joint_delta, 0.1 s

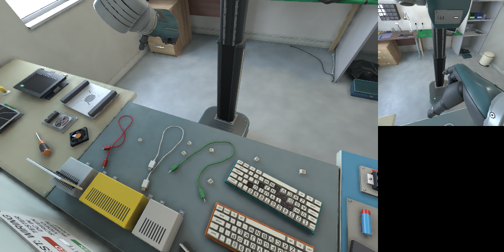R joints 103 17 -121 86 -38 98 94, 394 -68 362, -26 -51 -82, -90 44 0, 72, tips 15 -12 123, 15 106 124, 6 43 74, -10 40 66, -21 39 60. Torso joints 885. Base. Camera 800 298 629, -47 -37 -80, -48 87 -12

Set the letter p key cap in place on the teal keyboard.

R501500500501500500501499t500500500i500500500m500500500r500500500l500500500 B515554528
